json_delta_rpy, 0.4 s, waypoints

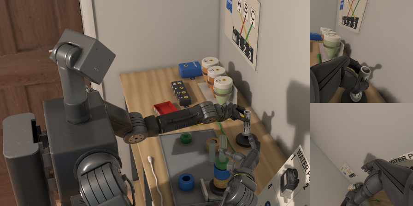R 488 -63 1164, -13 99 1, 98 13 15, 81, tips 13 -10 103, 18 89 104, 3 90 105, -11 90 102, -24 88 86. L 733 361 934, 78 -34 -53, -40 -92 0, 21, tips 13 -24 104, 20 -56 105, 6 -58 105, -9 -36 47, -18 -35 43. Camera -10 -1100 2014, 21 83 -52, 96 -27 -5

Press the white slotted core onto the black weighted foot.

{"right": {"position": {"x": 0.1, "y": 0.1, "z": 0.0}, "rotation": {"roll": 0.0, "pitch": -0.1, "yaw": 0.0}}, "left": {"position": {"x": -4.6, "y": -6.0, "z": -7.3}, "rotation": {"roll": 1.4, "pitch": 0.3, "yaw": 0.0}, "grip": 0.07, "thumb": {"thumb_x": 0.9, "thumb_y": -12.1, "thumb_z": -3.4}, "index": {"index_x": -0.7, "index_y": 5.7, "index_z": -1.5}, "middle": {"middle_x": -0.4, "middle_y": 7.1, "middle_z": -2.2}, "ring": {"ring_x": -0.3, "ring_y": 0.7, "ring_z": 0.3}, "little": {"little_x": 0.3, "little_y": 0.0, "little_z": 0.1}}}
